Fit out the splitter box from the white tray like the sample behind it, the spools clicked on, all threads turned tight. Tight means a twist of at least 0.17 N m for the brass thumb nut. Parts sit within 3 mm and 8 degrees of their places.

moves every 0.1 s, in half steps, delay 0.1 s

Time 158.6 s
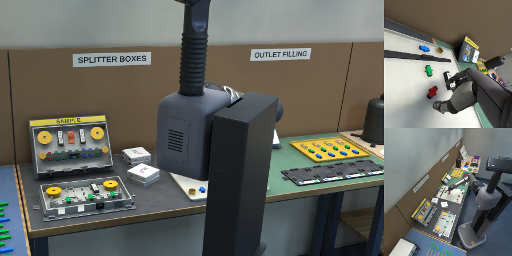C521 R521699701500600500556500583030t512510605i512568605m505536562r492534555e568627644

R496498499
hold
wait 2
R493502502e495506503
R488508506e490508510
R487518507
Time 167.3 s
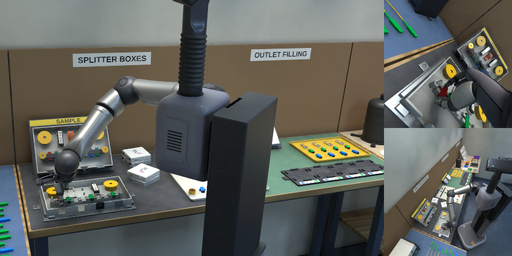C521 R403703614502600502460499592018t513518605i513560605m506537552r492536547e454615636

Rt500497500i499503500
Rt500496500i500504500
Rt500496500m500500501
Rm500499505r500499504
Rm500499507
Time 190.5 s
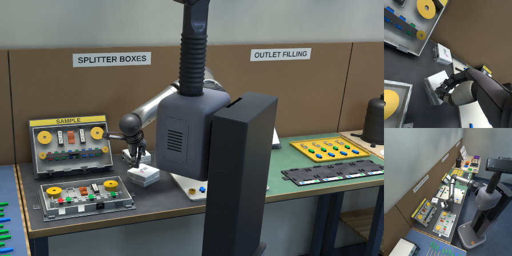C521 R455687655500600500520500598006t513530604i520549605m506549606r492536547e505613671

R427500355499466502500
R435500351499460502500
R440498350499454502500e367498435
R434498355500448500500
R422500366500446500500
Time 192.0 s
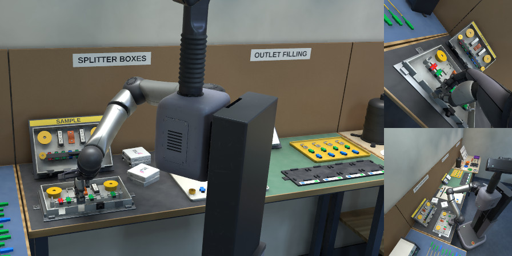C521 R421695606500600500463500593006t513530604i520549605m506549606r492536547e460617644

hold
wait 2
Rt503512496m499492496
hold
R504500498
hold
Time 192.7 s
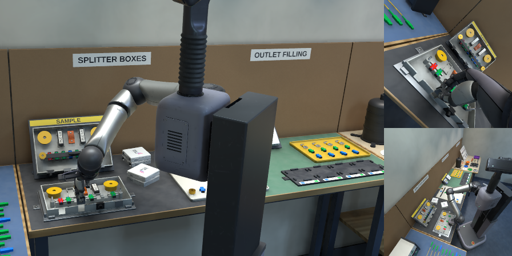C521 R422695606500600500463500593006t514530605i520549606m506548605r492536547e460617644

hold
hold
Rt501513495m499494497
hold
hold
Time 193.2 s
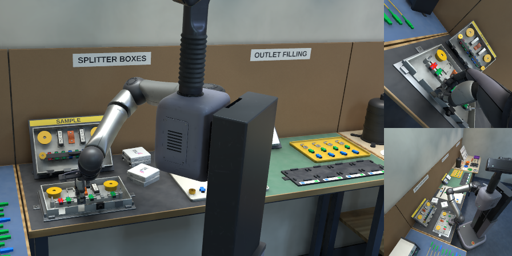C521 R422695606500600500463500593006t514530604i520549606m505548605r492536547e460617644

R500502500500490500500e507502508
R500506500500482503500e508502509
R500508500500482503500
R502506501t500513496
R500504500
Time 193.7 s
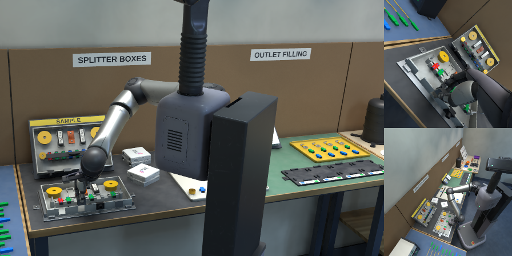C521 R422697606499600500455500589006t514530604i520549606m505548605r492536547e461618646

R497502500500500500500
R497500498
R498500496
R499500494
R502500497
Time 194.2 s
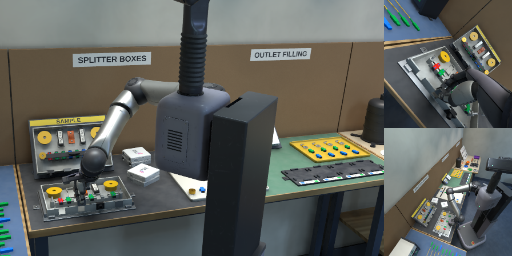C521 R422697606499600500455500589006t513529605i520549605m505548605r492536547e461618645

hold
R504500501
R502500501
R499500502
R497500500
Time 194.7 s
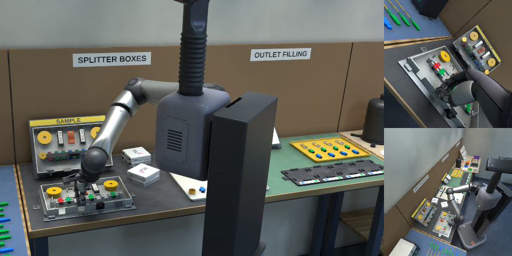C521 R422697606499600500455500589006t513529605i520549605m505548605r492536547e461618645

R497500498
R501500496
hold
R502500497
R501502498
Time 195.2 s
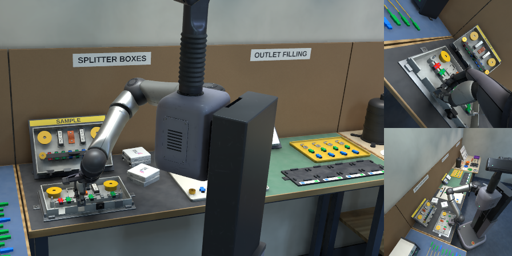C521 R422697606499600500455500589006t513530605i520549605m505548605r492536547e461618645

hold
hold
hold
R501508498
R501516498
R501524498m500495498
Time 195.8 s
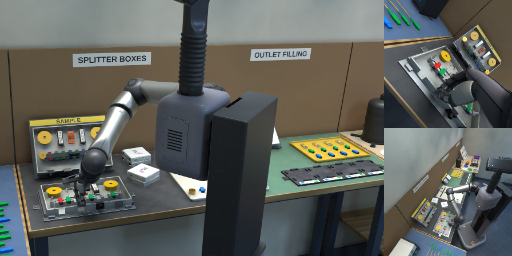C521 R422698606499600500455500589006t513530605i520549605m505548605r492536547e460619645

R501524498t500510497i499495498m500496498
R500518500t500503499i500498499m500499499
R500510500t500499500i500501500m500501500
Rt500498500i500502500m500502500
R501502498t500497500i500504500m500503500
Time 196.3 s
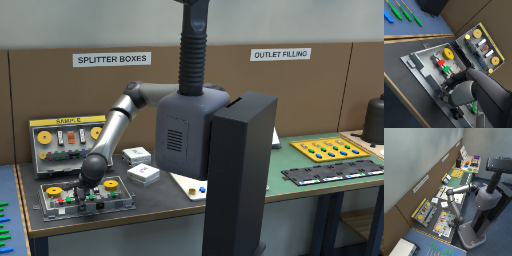C521 R422702606499600500455500589009t513528605i521550605m505549605r492536547e460621644

Rt500496500i500505500m500504500
Rt500496500m500504500r500499504
Rm500503500r500498505
Rt500499500m500502500r500498506
R501488498r500499505
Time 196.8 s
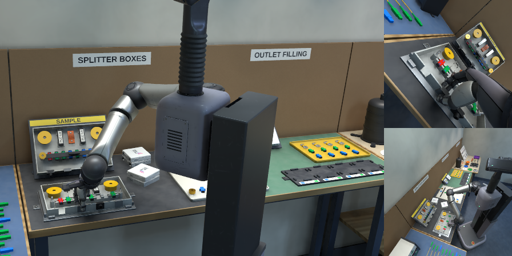C521 R422703606499600500455500589018t513523605i520555605m505554605r492534551e460621644

R501472498r500500504
R500452500
R498434499e508468516
R501430498
R501438498501500498500
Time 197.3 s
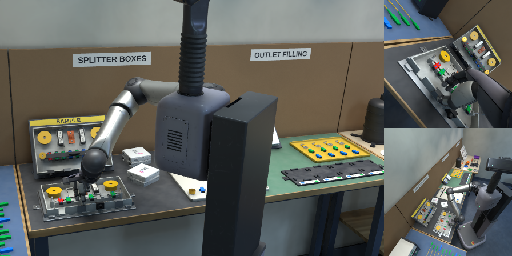C521 R422694606499600500455500589019t513523605i520555605m505555605r492534555e461616646

R501458498i499500500
R500476497500500497500
hold
hold
hold
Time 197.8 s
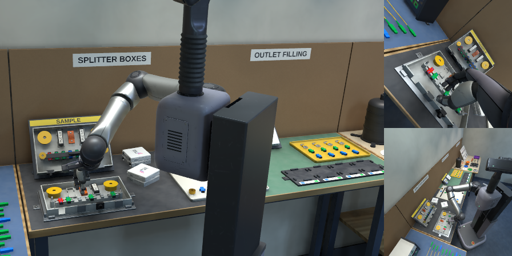C521 R422687606500600500455500589019t513523605i520555605m505555605r492534555e462613647

hold
Rt500496500i500505501m500497498
Rt499486502i498516502m499487488
R501500498t500475500i496527500m500481472
Rt500471498i495528497m500486463
Rt501478497i495519496m501494473
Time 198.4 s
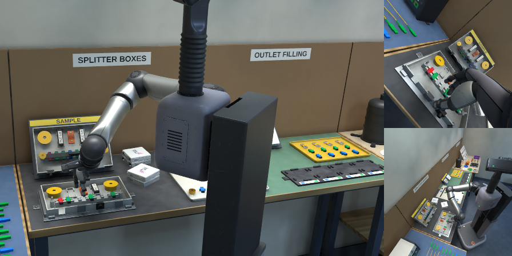C521 R422687606500600500455500589038t512507606i517576607m504538585r492534555e462613647

hold
Rt500495499i498503499m500500495
Rm500501496
hold
R502498501t500504501i500491502
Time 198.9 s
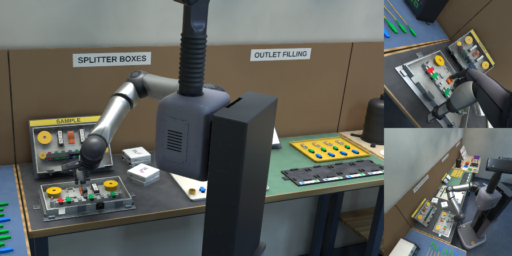C521 R422687606500600500455500589061t513489603i513589604m505537563r492534555e462613647

R517496514500504500500t500512501i500483502
R536496532500510500500
R562496560500520500500t500513500i500489500
R579498586500528500500t500511500i500490500
R577498615501538498500t500513500i500489500e591494572
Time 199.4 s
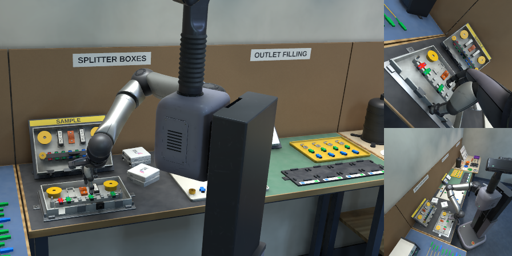C521 R430687615500600499463501593036t513505604i513570606m505537562r492534555e469611654

R569498635501542498500t500513500i500489500
R565498644501544498500t500510500i500494500
R569500645500540500500t500500499i500496499
R581498639502536501500t500504499i500492498m500500499r500500499e644494551
R593498630502532501500t500499500i500499500m500500501r500500501
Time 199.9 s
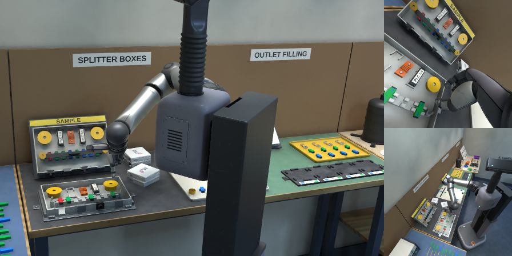C521 R446687645500600499493501600019t513516604i513558605m505537562r492534555e495608669

R606498620501528498500t500504500i500496500m500499500r500500499
R614498614501526498500t500508499i501493499m500500498r500500498
R623500606501524498500t500501500i499500500m501500500r500500501
R630500596500522500500t499500500i499504500m500500501r500500501
R639500583500520500500t500497501
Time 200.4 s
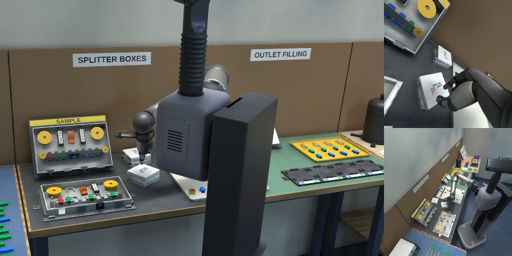C521 R470687670500600499511501599013t513520604i513556605m506536562r492534555e532611669

R645500572500520500500e684544414
R652500557501518498500
R656498545503518500500
R661498529503520500500
R664498513501520498500
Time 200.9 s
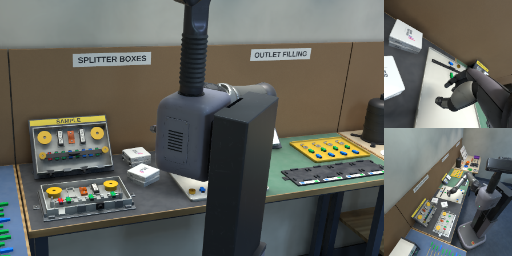C521 R502687682499600499525501597016t513519605i512559605m505536562r492534555e568618647

R663500494501520498500
R659500481501520498500e570440374
R639498470501520498500e546414401
R617496466501518498500e523404429
R599498459501518498500e510406446
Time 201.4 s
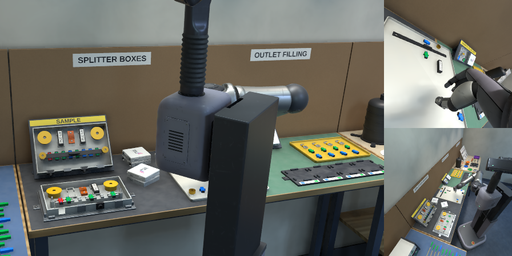C521 R534687678500600500538500592016t513519605i512559605m505536562r492534555e582605622

R593500451500518500500e494400462
R590498441500520500500e477388484
R588502435500522500500e464386507
R582520432498522499500e464420525
R574542436498522499500e476464537
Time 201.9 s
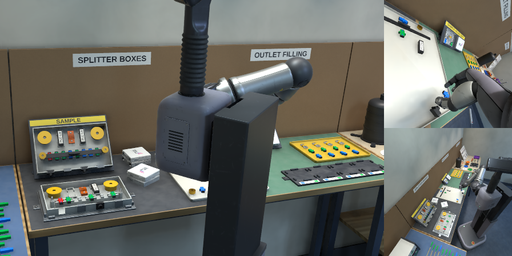C521 R554688666500600500551500586016t513519605i512559605m505536562r492534555e578584619

R556556455498518499500e487504548
R536560475e491526557
R515544491e490524551
R502526497e489514540
R498510499e489506527
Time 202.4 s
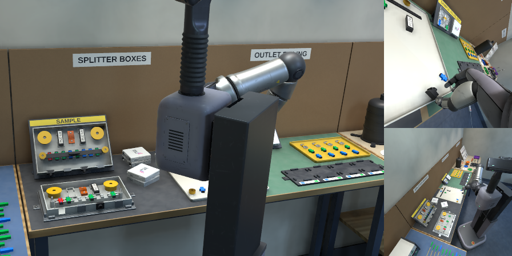C521 R562699660500600500558500582016t513519605i512559605m505536562r492534555e575586628

R498504499e489502520
Re493500512
hold
hold
hold
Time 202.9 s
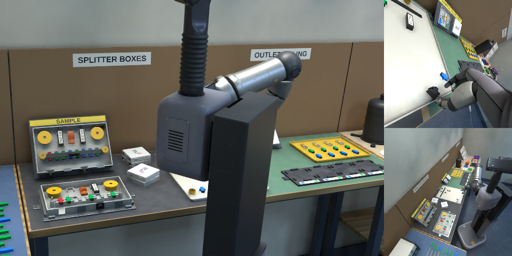C521 R562699660500600500558500582016t513519605i512559605m505536562r492534555e574586631

hold
hold
R496498499
R493498499
hold
R496500499
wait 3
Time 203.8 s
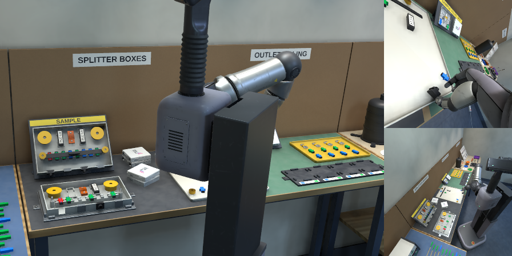C521 R562699660500600500558500582016t513519605i512559605m505536562r492534555e574586631

R495502503500502500500
R491506505
R489514507
R492520507
R495524503
R497524500
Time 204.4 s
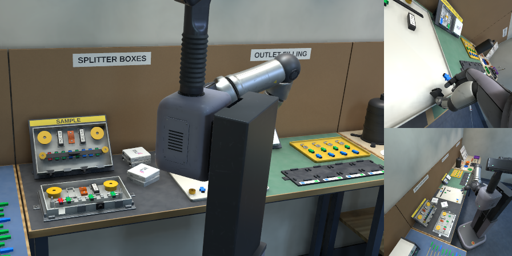C521 R560702661500600499559501581016t513519605i512559605m505536562r492534555e574590634

R498520499
R498514499t500505500i500497500
Rt500506500i500496500
Rt500506500
Rt500505500i500496500
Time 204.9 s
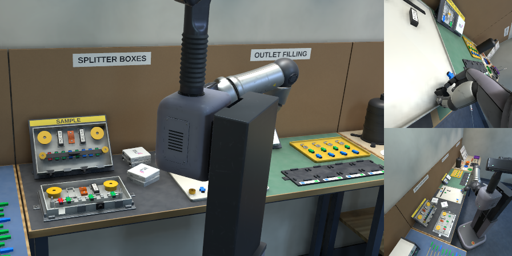C521 R560706661500600500559500581010t513523605i513556605m505536562r492534555e574593636

R497496498t499505500i500496500
R497474498
R494450501500502500500t500503499
R486422512500510500500t501507498i501493498m500500498r500500498
R474410526501518498500t502512496i502488496m500500497
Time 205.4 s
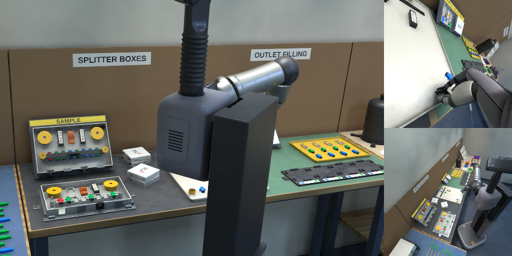C521 R560701662500600499559501580006t512526605i513554606m505536562r492534555e573586633

R457420545501526498500t502512496r500500497
R438442558501532498500t502513496i502487496m500500497
R409468566500536500500r500500498
R382486562500538500500i502488496m500500497r500500498
R359496546499538502500r500500498
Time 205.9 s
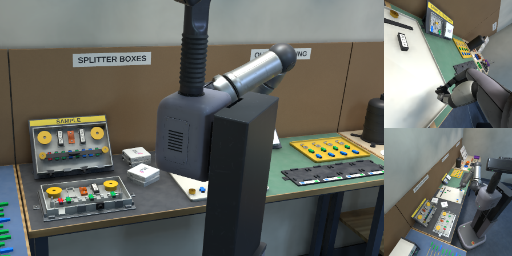C521 R548688672501600500575500566005t513527604i513553605m505536558r492534552e568584639

R344498526499538502500
R338498501500536500500t501513496m500500497r500500498
R338498481500534500500
R343498459500534500500
R350498441500536500500m500501498r500501498
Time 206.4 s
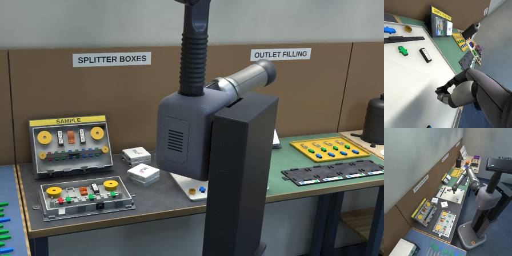C521 R516688676500600500590500543005t513527604i513553605m505537554r492534549e554604659

R365498416501538498500
R383498394501540498500
R404498380500542500500
R419498374500546500500r500501499e398554519
R430498373500550500500
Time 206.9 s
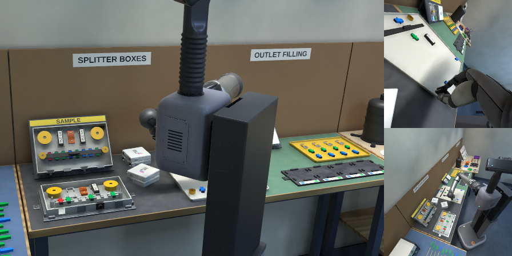C521 R489687656500600500599500516005t513527604i513553605m505537553r492535547e529618669

R435500374500556500500
R419500387500560500500
R395500401500562500500
R372500416500562500500e388544480
R359500423499562502500e387540471
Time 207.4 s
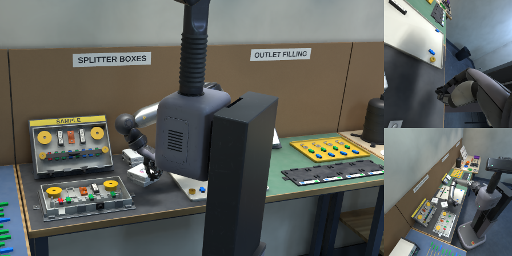C521 R471688632500600501597500474005t513527604i513553605m505537553r492536547e507628669

R355498428499562502500e393538464
R354498427499562502500
R355498425499560502500
R356500424500560500500
R356500424502560501500
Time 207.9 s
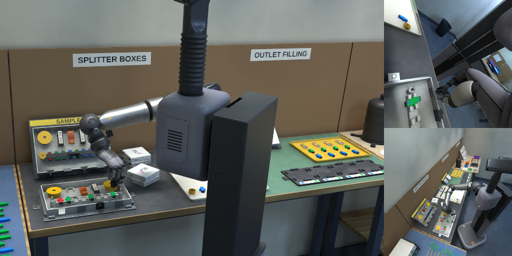C521 R440687617501600500576499435005t513527604i513553605m505537553r492536547e484635659

R359500423502560501500
R368510425500558503500e421514429
R384522433500552503500e434518429
R418538452500536503500
R452548474502522504500
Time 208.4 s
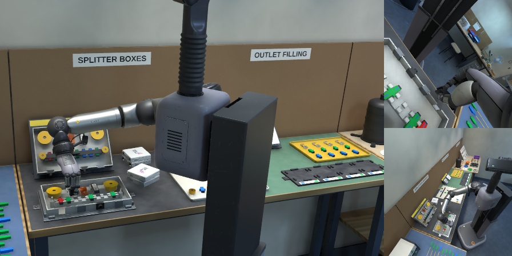C521 R414689603501600499546499411005t513527604i513553605m505537553r492536547e469637647

R480542489
R494528498
hold
R500506500500500500500
hold
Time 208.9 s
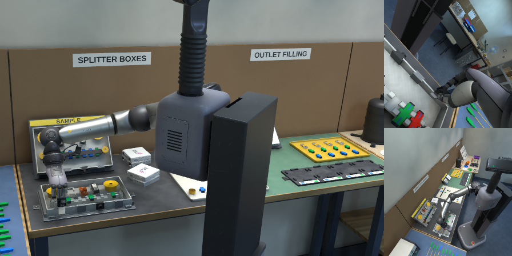C521 R408696599500600500537500407005t513527604i513553605m505537553r492536547e465639641

hold
hold
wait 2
R504498498
hold
hold
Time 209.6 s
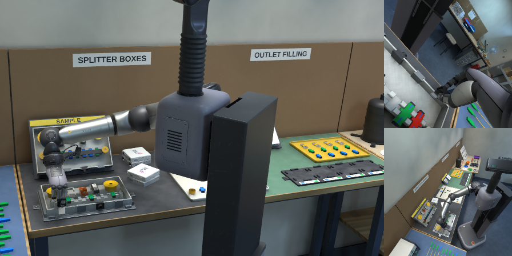C521 R408696599500600500537500407005t513527604i513553605m505537553r492536547e466639642

hold
hold
R500504497498510499500
R500506497495516496500
R501508498494516498500
R503506500
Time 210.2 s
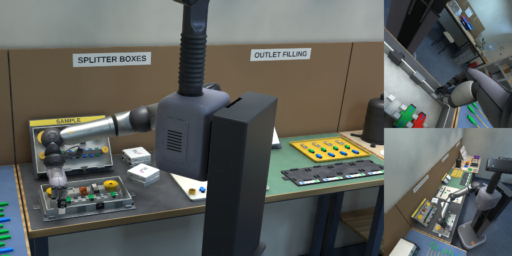C521 R408697599501600498531497405005t513527604i513553605m505537553r492536547e467640642

hold
R498502499
hold
R497500498
R499500494
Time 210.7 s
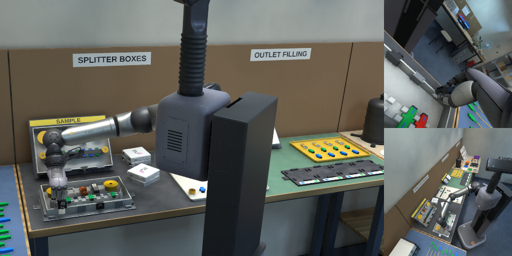C521 R408698599501600497530497405005t513528604i513553605m505537553r492536547e467641642

R501502496
R502502497
R503502500
R502502501
R499502502
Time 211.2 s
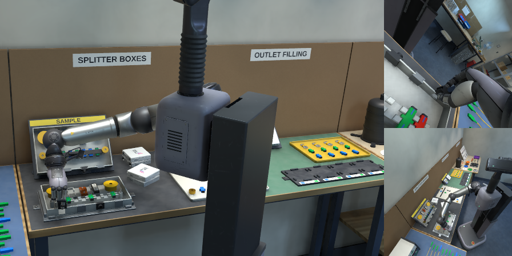C521 R408698599501600497529497405005t514528604i513553605m505537553r492536547e467641642

R497502500
R497502498
R500502497
R501504496
hold
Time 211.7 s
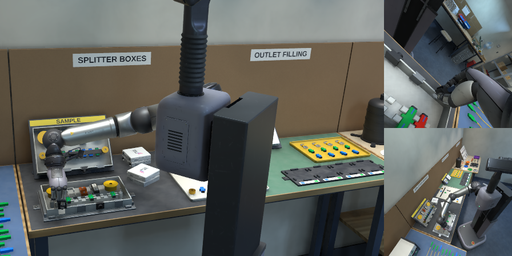C521 R408698599501600497530497405005t514528604i513553605m505537553r492536547e467641642

R501506498
R500506500
hold
hold
R500498500
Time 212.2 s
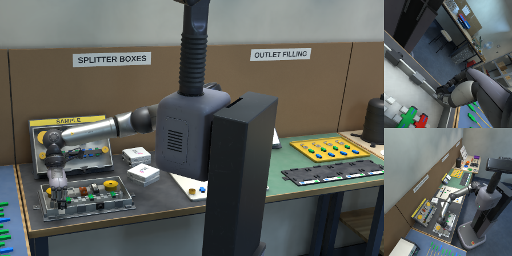C521 R408698599501600497529497405005t514528604i513553605m505537553r492536547e467641642

R500492500
R500492500
R500492497
hold
R501494498
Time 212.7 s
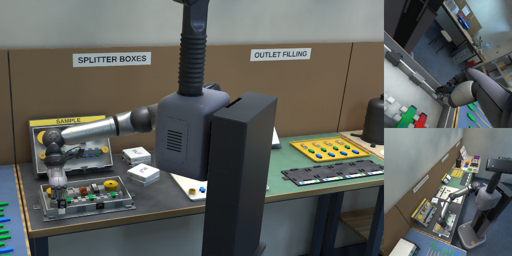C521 R408697599501600497530497405005t513528604i513553605m505537553r492536547e467640643

R501496498
hold
hold
R498500499500506497500
R496502499499514492500
R496502499497518490500
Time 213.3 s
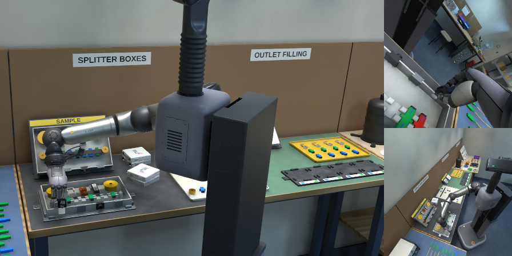C521 R408697599502600497528496404005t513528604i513553605m505537553r492536547e467640642

R496504499497518490500
R497504500499512494500
R499504502
hold
R498502499500502500500
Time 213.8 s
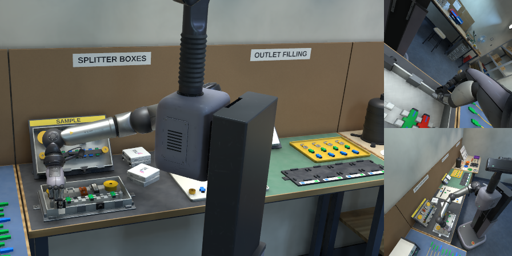C521 R407698600507600495518494402005t513528604i513553605m505537553r492536547e467641642

R498500496
R499500494
R502500494
R504500495
R504500498
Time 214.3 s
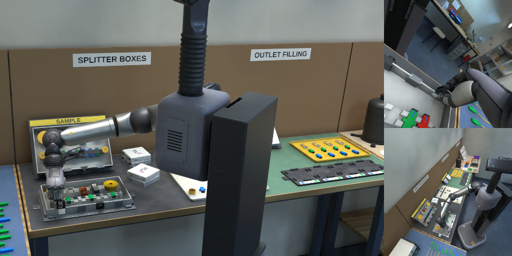C521 R407698599507600495517494402005t513528604i513553605m505537553r492536547e467641642

R504500501
R502500501
R500500503
R497500500
R497500498
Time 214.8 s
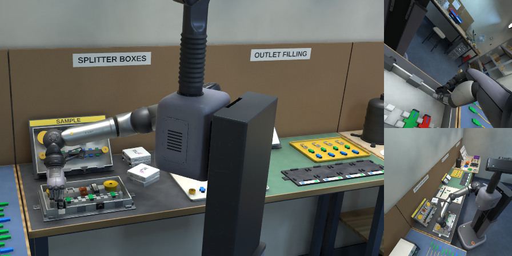C521 R408698600507600495518494402005t513528604i513553605m505537553r492536547e467641642

hold
R499500494
hold
R504500495
R504500498
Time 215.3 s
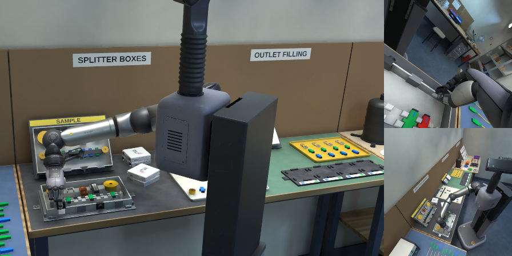C521 R407698599507600495517494402005t514528604i513553605m505537553r492536547e467641642

R504500501
hold
R500502503
R497502500
R496502499
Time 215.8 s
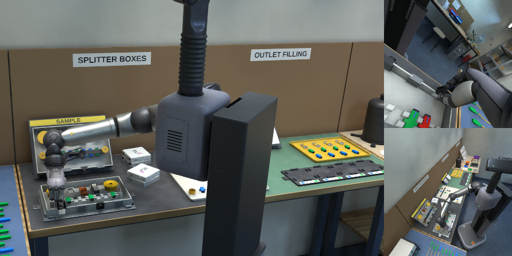C521 R408698600507600495518494402005t513528604i513553605m505537553r492536547e467641642

R498502499
R501502498
R501502498
hold
R501502498
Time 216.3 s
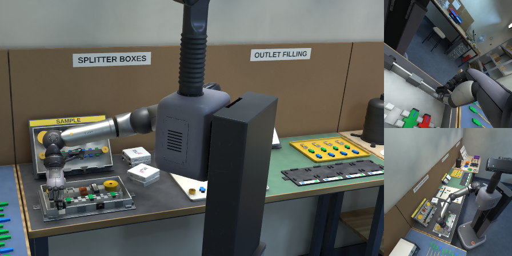C521 R407699599507600495518494402005t513528604i513553605m505537553r492536547e467641642

hold
R501502498
hold
hold
R501510498
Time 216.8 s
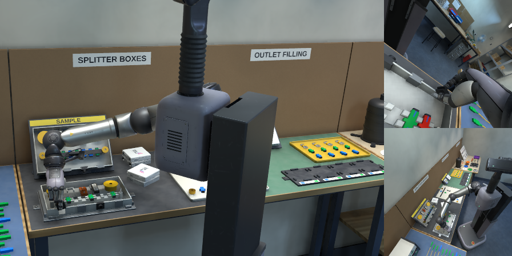C521 R407699599507600495517494402005t513528604i513553605m505537553r492536547e467641642

R501518498
R501524498
R501528498t501508497i501490497
R500522500t500503499i500496499
R500520500t499499500i501500500
